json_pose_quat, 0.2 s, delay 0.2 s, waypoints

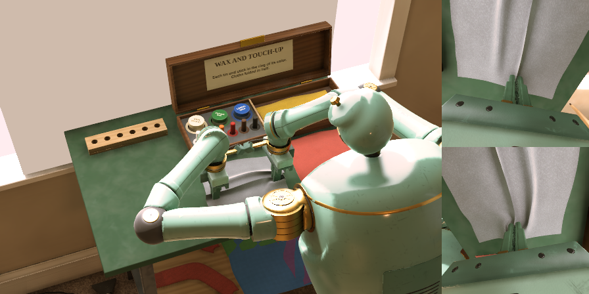R 414 134 816, 0 1 -100, 100 0 0, 3. L 416 322 815, -1 0 -100, -100 1 1, 4. Base. Camera -755 707 2272, 66 -23 -72, -34 -94 -2
{"right": {"position": [0.414, 0.134, 0.816], "rotation": [0.003, -0.707, -0.707, -0.004], "gripper": 0.003}, "left": {"position": [0.416, 0.322, 0.815], "rotation": [0.003, 0.703, -0.711, -0.002], "gripper": 0.004}, "base": [0.000, 0.000, 0.000]}

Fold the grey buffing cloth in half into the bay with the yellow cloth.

{"right": {"position": [0.414, 0.135, 0.829], "rotation": [0.001, -0.708, -0.706, -0.004], "gripper": 0.000}, "left": {"position": [0.415, 0.322, 0.828], "rotation": [-0.001, 0.702, -0.712, -0.005], "gripper": 0.000}}
